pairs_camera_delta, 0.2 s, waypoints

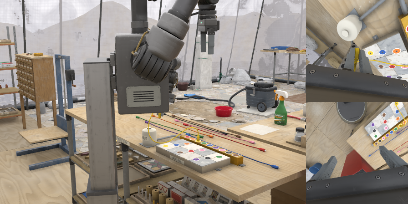R 213 -205 1425, 2 98 21, -10 -21 97, 110. L 40 64 1970, -25 97 -1, 93 24 -26, 13. Base. Camera 659, -2 -98 -21

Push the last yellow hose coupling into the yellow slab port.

R: position x=+0 y=+0 z=+0 | L: position x=+15 y=+18 z=-60 rotation rx=-11.2 ry=+4.5 rz=-2.1 grip=-13 | base forward=+0 left=+0 turn_left=+0.0
